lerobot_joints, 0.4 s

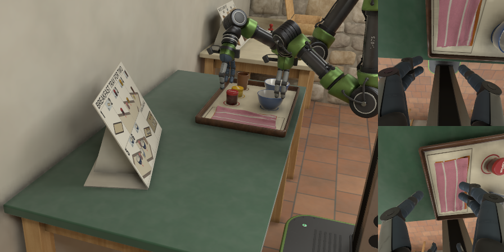R joints -25 22 94 35 -94 126, 538 57 170, 0 0 -100, -4 -100 0, 69, tips 0 -44 145, 12 43 147, -12 42 147. L joints -20 -14 137 39 -105 124, 318 66 170, 0 0 -100, -4 -100 0, 69, tips 0 44 145, 12 -43 147, -12 -42 147. Torso joints 670. Base. Camera 177 1628 696, 28 -87 -41, -95 -32 4
{"right_j1.pos": -24.6, "right_j2.pos": 21.7, "right_j3.pos": 94.3, "right_j4.pos": 34.9, "right_j5.pos": -94.3, "right_j6.pos": 126.4, "right_grip.pos": 55, "right_thumb_x.pos": 0.0, "right_thumb_y.pos": -43.8, "right_thumb_z.pos": 145.5, "right_index_x.pos": 11.5, "right_index_y.pos": 42.6, "right_index_z.pos": 146.8, "right_middle_x.pos": -11.5, "right_middle_y.pos": 42.3, "right_middle_z.pos": 146.9, "left_j1.pos": -19.6, "left_j2.pos": -14.1, "left_j3.pos": 137.0, "left_j4.pos": 39.1, "left_j5.pos": -104.8, "left_j6.pos": 124.1, "left_grip.pos": 55, "left_thumb_x.pos": 0.0, "left_thumb_y.pos": 43.7, "left_thumb_z.pos": 145.5, "left_index_x.pos": 11.5, "left_index_y.pos": -42.7, "left_index_z.pos": 146.7, "left_middle_x.pos": -11.5, "left_middle_y.pos": -42.4, "left_middle_z.pos": 147.0, "t1.pos": 670.4, "forward.pos": 0.0, "left.pos": 0.0, "turn_left.pos": 0.0}

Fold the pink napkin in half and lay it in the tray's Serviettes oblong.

{"done": true}
